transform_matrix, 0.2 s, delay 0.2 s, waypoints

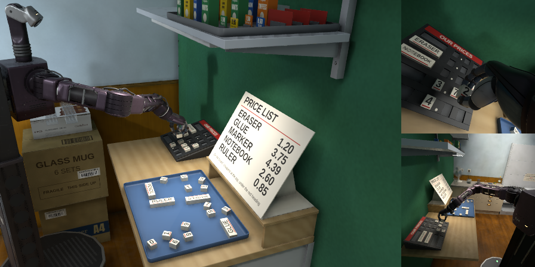R 557 -344 112, 13 7 -99, 88 -47 8, 21, tips 13 22 104, 21 55 106, 5 56 105, -9 35 47, -18 35 43. Base. Camera -353 -1512 758, 61 68 -40, 75 -66 1
matrix: 0.459 0.879 0.129 0.557 0.880 -0.470 0.074 -0.344 0.126 0.080 -0.989 0.112; gripper: 0.021; thumb: 0.013 0.022 0.104; index: 0.021 0.055 0.106; middle: 0.005 0.056 0.105; ring: -0.009 0.035 0.047; little: -0.018 0.035 0.043
base: 0.000 0.000 0.000

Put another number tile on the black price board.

matrix: 0.365 0.919 0.150 0.628 0.918 -0.382 0.108 -0.317 0.156 0.098 -0.983 0.094; gripper: 0.007; thumb: 0.014 0.035 0.101; index: 0.019 0.047 0.103; middle: 0.005 0.051 0.103; ring: -0.008 0.034 0.048; little: -0.018 0.036 0.043
base: 0.000 0.000 -0.001
